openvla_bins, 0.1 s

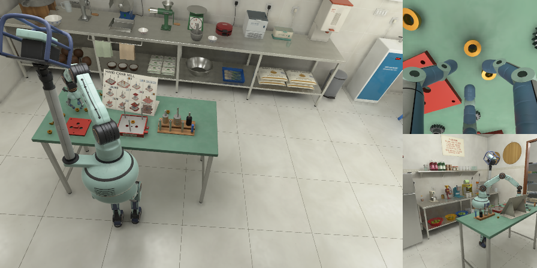R -930 -212 1936, -11 68 73, 81 -37 46, 41, tips 0 -29 147, 24 14 147, -25 14 147. Base. Camera 1437, 11 -68 -73

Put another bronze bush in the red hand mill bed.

128 128 128 128 128 128 73 128 128 128 128 128 128 128 128 128 132 133 128
